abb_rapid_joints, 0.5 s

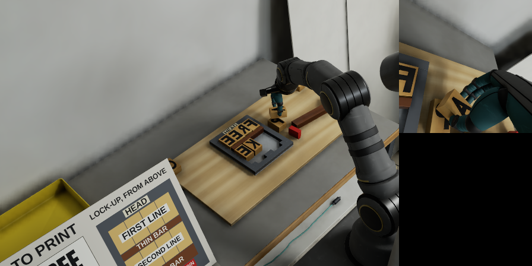R joints 8 32 -18 90 4 31 12, 551 -202 73, -9 8 -99, 80 -58 -12, 28, tips 12 19 104, 18 60 105, 3 61 105. Torso joints 522. Base. Camera -239 719 1082, 59 -45 -67, -67 -74 -9
MoveAbsJ [8.2,31.9,-17.7,89.6,4.3,30.5,12.0], vmax, fine, tool0;
g_MoveTo 28.2;
Set_thumb [12.2,19.4,104.5];
Set_index [18.0,59.9,105.4];
Set_middle [3.4,60.6,105.4];
Set_torso [521.6];
Set_base [0.0,0.0,0.0];

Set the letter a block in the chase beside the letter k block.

MoveAbsJ [-22.0,37.2,-39.2,87.1,1.0,57.7,77.4], vmax, fine, tool0;
g_MoveTo 13.5;
Set_thumb [13.4,33.4,101.4];
Set_index [17.6,50.3,103.3];
Set_middle [3.5,56.0,104.3];
